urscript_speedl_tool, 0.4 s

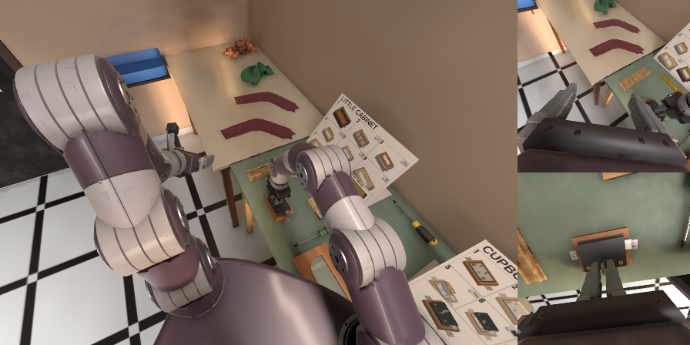R 74 792 448, 0 100 1, 42 1 -91, 14. L -201 555 473, 17 66 73, 96 5 -27, 94. Base. Camera 866, 0 81 59, 100 0 0

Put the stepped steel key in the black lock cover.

speedl(in_tool([0.001, 0.001, -0.060, 0.00, 0.00, 0.00]), a=5) # right
rq_move(218) # right
speedl(in_tool([0.000, 0.000, 0.000, 0.00, 0.00, 0.00]), a=5) # left
rq_move(0) # left
set_base([0.000, 0.000, 0.000])
